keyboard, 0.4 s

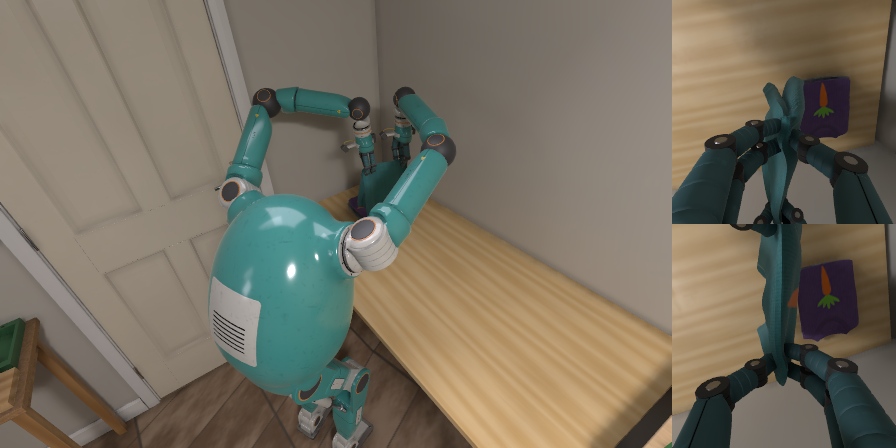R 166 608 1181, -6 100 8, -28 -9 96, 3, tips 0 -14 145, 12 6 146, -12 6 146. L 42 608 1145, 6 99 11, -28 -9 96, 2, tips 0 11 145, 12 -10 146, -12 -6 147. Base. Camera 1654, -7 59 80, 99 12 0

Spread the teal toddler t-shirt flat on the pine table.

R> d8 r1 w18 i3 e10 x3 L> d4 r1 w40 i3 e10 j1 x2
